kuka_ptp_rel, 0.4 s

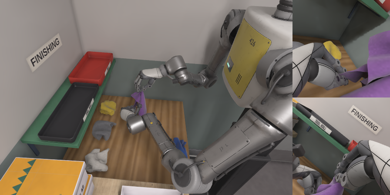R joints 0 17 -39 134 -21 -70 34, 502 -118 322, 41 7 -91, 89 16 42, 0, tips 18 47 133, 24 57 135, 7 58 136, -11 53 131. L joints 30 20 -64 86 46 -20 67, 541 -133 160, -31 -82 -48, -95 27 15, 0, tips 17 -45 135, 27 -53 136, 6 -51 136, -11 -52 131. Torso joints 938. Base. Camera 437 574 885, 3 -75 -66, -100 -8 4

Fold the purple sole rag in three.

L: SET_thumb({thumb_x -0.8, thumb_y -1.1, thumb_z -0.5})
